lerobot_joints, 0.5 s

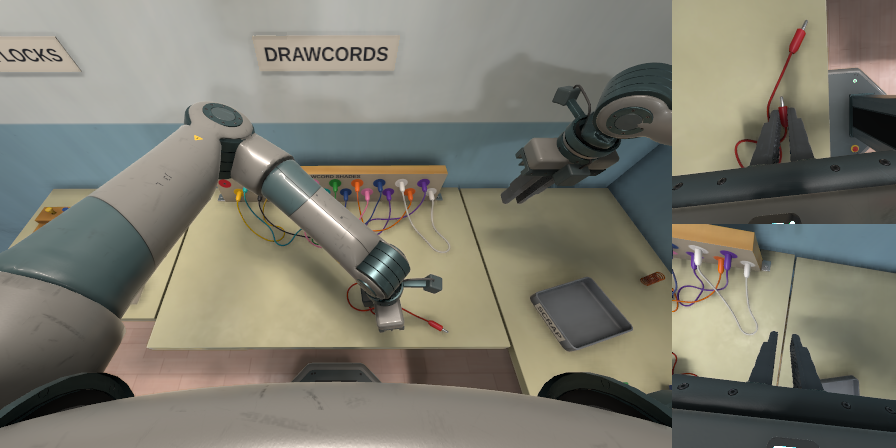R joints 101 73 -104 128 -100 79 -124, 503 -389 207, 20 0 -98, 0 -100 0, 20. L joints 79 -2 -116 122 -123 67 -133, 307 -126 17, 1 -21 -98, -100 -7 0, 12. Torso joints 798. Base. Head 0 56. Camera 126 -3 665, 56 0 -83, 0 -100 0
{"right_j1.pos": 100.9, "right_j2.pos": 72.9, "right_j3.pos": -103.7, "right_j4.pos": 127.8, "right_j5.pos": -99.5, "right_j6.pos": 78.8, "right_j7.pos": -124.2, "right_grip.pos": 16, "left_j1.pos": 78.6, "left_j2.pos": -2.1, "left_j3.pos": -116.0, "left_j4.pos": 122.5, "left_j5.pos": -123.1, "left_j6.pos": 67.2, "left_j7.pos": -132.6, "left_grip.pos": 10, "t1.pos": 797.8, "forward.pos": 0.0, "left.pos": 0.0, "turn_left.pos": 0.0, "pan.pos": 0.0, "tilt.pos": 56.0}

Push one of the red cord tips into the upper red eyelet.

{"right_j1.pos": 100.9, "right_j2.pos": 72.9, "right_j3.pos": -103.7, "right_j4.pos": 127.9, "right_j5.pos": -99.5, "right_j6.pos": 78.8, "right_j7.pos": -124.1, "right_grip.pos": 16, "left_j1.pos": 82.0, "left_j2.pos": -0.1, "left_j3.pos": -112.5, "left_j4.pos": 126.7, "left_j5.pos": -120.0, "left_j6.pos": 69.8, "left_j7.pos": -128.3, "left_grip.pos": 0, "t1.pos": 797.7, "forward.pos": 0.0, "left.pos": 0.0, "turn_left.pos": 0.0, "pan.pos": 0.0, "tilt.pos": 56.0}
